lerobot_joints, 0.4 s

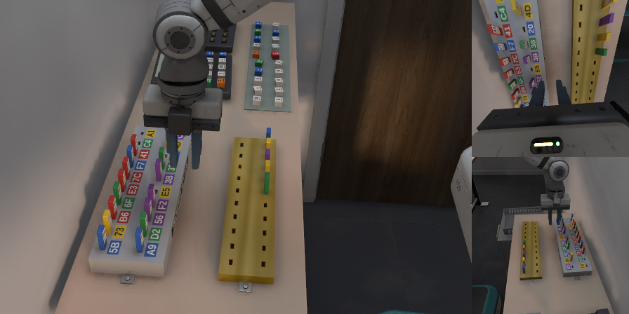R joints -9 36 89 0 55 -85, 644 88 85, 1 0 -100, -100 -5 -1, 23. Torso joints 452. Camera 498 773 636, 8 -78 -62, -99 -12 3
{"j1.pos": -8.5, "j2.pos": 35.6, "j3.pos": 89.1, "j4.pos": 0.1, "j5.pos": 54.9, "j6.pos": -84.5, "grip.pos": 21, "t1.pos": 451.8}

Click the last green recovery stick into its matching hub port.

{"j1.pos": -5.9, "j2.pos": 24.5, "j3.pos": 108.6, "j4.pos": 0.1, "j5.pos": 46.7, "j6.pos": -87.3, "grip.pos": 21, "t1.pos": 451.8}
